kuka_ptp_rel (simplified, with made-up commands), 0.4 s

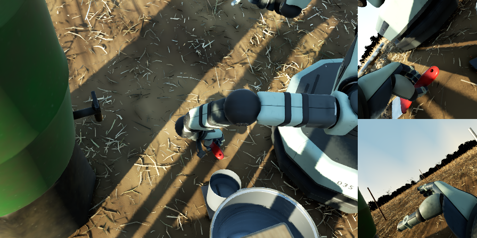R joints 144 -11 16 130 59 86 137, 544 -96 466, 62 78 4, 75 -61 26, 81, tips 13 -10 103, 18 89 104, 3 90 105, -11 90 102. L joints 102 28 20 81 5 -56 -141, 422 223 67, -9 -1 -100, 55 83 -5, 21, tips 14 -24 104, 18 -58 105, 3 -58 104, -11 -57 102. Torso joints 18. Camera 246 921 1194, 24 -54 -81, -90 -43 2

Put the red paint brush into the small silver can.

R: PTP_REL {A1 -0.03, A2 0.04, A3 0.03, A4 -0.01, A5 0.00, A6 0.01, A7 -0.06}
L: PTP_REL {A1 8.58, A2 3.12, A3 0.64, A4 5.01, A5 8.03, A6 -6.38, A7 5.14}
L: GRIP(6.2)
